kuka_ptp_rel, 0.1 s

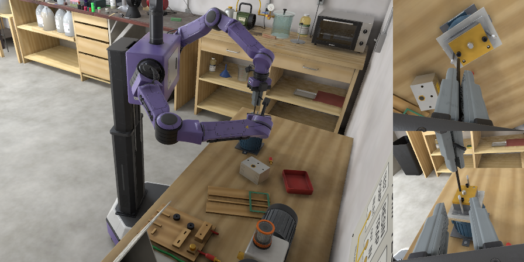R joints 64 60 114 86 124 83 -107, 540 -179 267, -3 95 -31, 100 3 0, 29. L joints 131 -10 40 68 132 82 140, 536 -41 264, 0 0 -100, 88 48 0, 8. Torso joints 788. Base. Camera 451 -1417 934, -11 84 -53, 98 17 6

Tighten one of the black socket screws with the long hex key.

R: PTP_REL {A1 -0.03, A2 0.06, A3 0.02, A4 0.01, A5 0.04, A6 0.04, A7 -0.07}
L: PTP_REL {A1 -0.01, A2 -0.06, A3 0.04, A4 -0.04, A5 -0.04, A6 0.04, A7 0.05}
L: GRIP(0.2)
